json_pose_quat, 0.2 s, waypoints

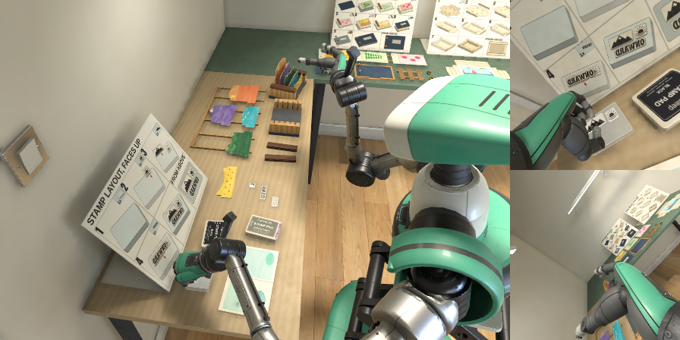R 492 -367 386, 94 -34 -1, -34 -94 -2, 96, tips 15 -12 123, 23 106 124, 6 106 125, -10 40 66, -21 39 60. L 599 247 18, 3 -8 -100, -97 -23 -1, 9, tips 18 -31 106, 18 -65 107, 6 -45 63, -10 -42 56, -22 -41 51. Base. Camera 262 630 878, 28 -66 -70, -92 -39 0
{"right": {"position": [0.492, -0.367, 0.386], "rotation": [0.112, 0.700, -0.130, 0.693], "gripper": 0.096, "thumb": [0.015, -0.012, 0.123], "index": [0.023, 0.106, 0.124], "middle": [0.006, 0.106, 0.125], "ring": [-0.010, 0.040, 0.066], "little": [-0.021, 0.039, 0.060]}, "left": {"position": [0.599, 0.247, 0.018], "rotation": [0.021, 0.784, -0.619, 0.035], "gripper": 0.009, "thumb": [0.018, -0.031, 0.106], "index": [0.018, -0.065, 0.107], "middle": [0.006, -0.045, 0.063], "ring": [-0.010, -0.042, 0.056], "little": [-0.022, -0.041, 0.051]}, "base": [0.000, 0.000, 0.000]}

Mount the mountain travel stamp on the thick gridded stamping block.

{"right": {"little": [-0.021, 0.040, 0.061]}, "left": {"position": [0.599, 0.247, 0.015], "rotation": [0.022, 0.783, -0.621, 0.035], "gripper": 0.000, "thumb": [0.019, -0.038, 0.103], "index": [0.019, -0.058, 0.105], "ring": [-0.009, -0.041, 0.057], "little": [-0.021, -0.041, 0.051]}, "base": [0.000, 0.000, -0.001]}
